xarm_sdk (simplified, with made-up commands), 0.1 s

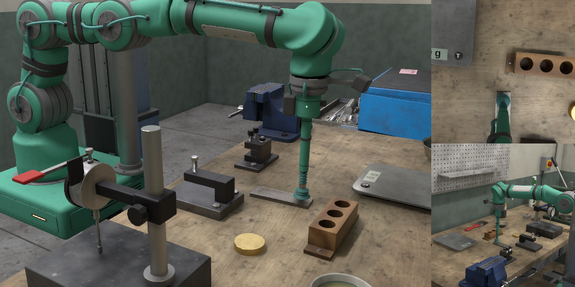R -28 641 16, 0 0 -100, 97 26 0, 0. Camera 707 912 398, -80 -50 -34, -53 85 -1
arm.set_servo_cartesian([-28.4, 641.3, 16.4, 180.0, 0.1, 104.9])
arm.set_gripper_position(0)

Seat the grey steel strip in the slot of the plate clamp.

arm.set_servo_cartesian([-27.8, 640.5, 7.3, 179.9, 0.0, 104.9])
